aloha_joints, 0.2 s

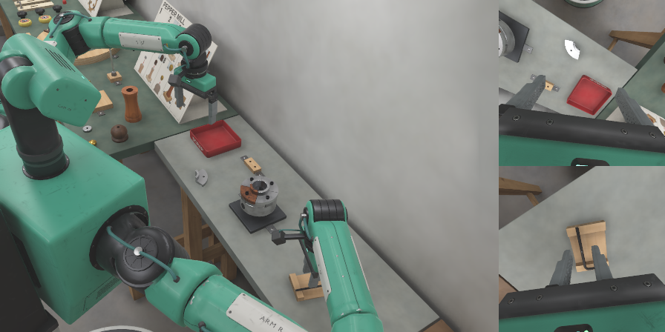R joints 115 89 -118 131 -92 87 -99, 386 -417 947, 0 1 -100, 63 78 1, 30. L joints 103 29 -85 103 -76 98 -105, 534 78 1108, 0 0 -100, 0 100 0, 110. Torso joints 615. Base. Camera -237 -661 1855, 61 43 -66, 61 -79 5
[1.806, 0.510, -1.489, 1.798, -1.325, 1.714, -1.827, 1.00, 2.003, 1.561, -2.063, 2.293, -1.607, 1.513, -1.731, 0.28, 0.615, 0.000, 0.000, 0.000]

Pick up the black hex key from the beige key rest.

[1.806, 0.510, -1.489, 1.798, -1.325, 1.714, -1.827, 1.00, 1.962, 1.562, -2.084, 2.289, -1.648, 1.467, -1.733, 0.28, 0.615, 0.000, 0.000, 0.000]
